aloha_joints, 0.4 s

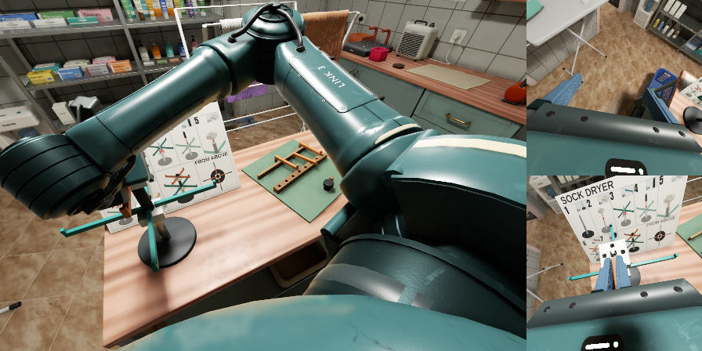R joints 106 19 -101 119 -124 101 116, 473 -69 281, 72 -25 -65, -32 -95 0, 8. L joints 59 121 -54 138 -108 44 47, 375 445 328, 76 14 -63, 18 -98 0, 110. Torso joints 471. Base. Head -43 44. Camera 89 -57 554, 53 -50 -69, -69 -73 0
[1.027, 2.119, -0.936, 2.401, -1.880, 0.763, 0.822, 1.00, 1.846, 0.335, -1.759, 2.071, -2.156, 1.763, 2.020, 0.07, 0.471, 0.000, 0.000, 0.000, -0.759, 0.760]

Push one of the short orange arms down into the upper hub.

[1.025, 2.115, -0.936, 2.400, -1.883, 0.765, 0.825, 1.00, 1.833, 0.332, -1.773, 2.073, -2.179, 1.761, 2.033, 0.00, 0.471, 0.000, 0.000, 0.000, -0.759, 0.760]
